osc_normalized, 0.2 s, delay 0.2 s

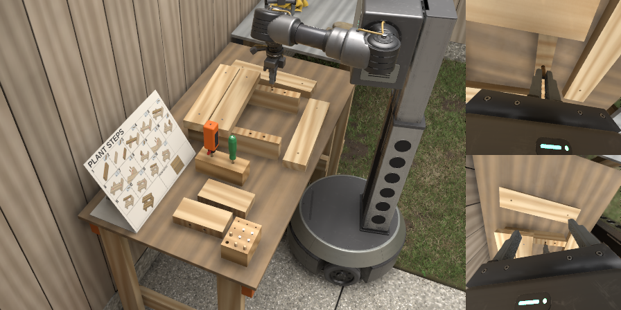R 428 -288 314, 0 0 -100, -98 -22 0, 95. L 418 -87 139, 0 0 -100, -22 -98 0, 8. Base. Camera 261 1587 1338, 14 -70 -70, -98 -19 0

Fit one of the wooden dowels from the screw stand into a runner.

[0.000, 0.000, 0.000, 0.000, 0.000, 0.000, -0.72, -0.013, 0.002, -0.063, 0.000, 0.000, 0.000, 1.00, 0.000, 0.000, 0.000]
